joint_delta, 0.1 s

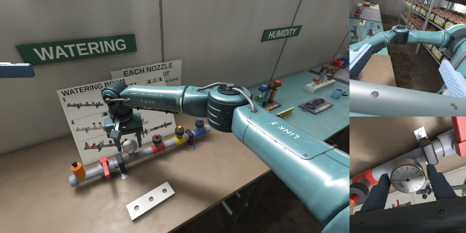R joints 85 1 -94 56 -93 84 -125, 547 17 113, 0 -1 -100, 0 100 -1, 60. L joints 42 28 5 116 -59 88 -23, 362 141 449, -8 -99 -7, -100 8 0, 110. Torso joints 457. Base. Camera 113 -24 549, 77 -22 -60, -28 -96 0

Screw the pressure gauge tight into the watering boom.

R500500500500500500500486 B500500500
